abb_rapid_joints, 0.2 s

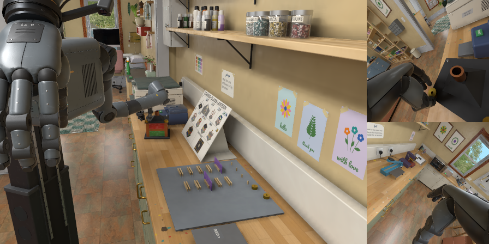R joints 61 114 -43 97 -100 91 -117, 479 -499 530, -1 0 -100, 50 -87 0, 96, tips 17 -13 122, 29 106 123, 6 107 125, -18 107 121. L joints -20 18 58 91 -11 -103 99, -2 700 124, 0 1 -100, 97 -26 0, 27, tips 17 -24 124, 25 -68 124, 6 -68 125, -13 -40 67. Torso joints 848. Base. Camera 740 -762 660, -31 89 -32, 94 33 0
T_ROB_R: MoveAbsJ [61.5,113.9,-43.2,97.3,-100.2,90.8,-117.2], vmax, fine, tool0;
T_ROB_R: g_MoveTo 96.0;
T_ROB_R: Set_thumb [16.9,-12.7,121.9];
T_ROB_R: Set_index [29.1,106.0,123.5];
T_ROB_R: Set_middle [5.6,107.0,124.6];
T_ROB_R: Set_ring [-18.0,106.8,121.1];
T_ROB_L: MoveAbsJ [-20.0,17.7,58.5,90.5,-10.7,-103.2,98.9], vmax, fine, tool0;
T_ROB_L: g_MoveTo 27.4;
T_ROB_L: Set_thumb [16.8,-23.8,124.0];
T_ROB_L: Set_index [25.4,-67.5,124.5];
T_ROB_L: Set_middle [5.6,-68.0,124.8];
T_ROB_L: Set_ring [-13.1,-40.2,66.7];
Set_torso [847.8];
Set_base [0.0,0.0,0.0];

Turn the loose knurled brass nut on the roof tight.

T_ROB_R: MoveAbsJ [61.5,114.1,-43.1,97.6,-100.1,90.9,-117.1], vmax, fine, tool0;
T_ROB_R: Set_thumb [16.8,-12.7,121.9];
T_ROB_L: MoveAbsJ [-21.6,16.3,59.7,91.7,-10.2,-102.3,97.9], vmax, fine, tool0;
T_ROB_L: g_MoveTo 15.0;
T_ROB_L: Set_thumb [16.9,-25.5,123.7];
T_ROB_L: Set_index [25.2,-67.7,124.5];
T_ROB_L: Set_ring [-13.1,-40.2,66.8];
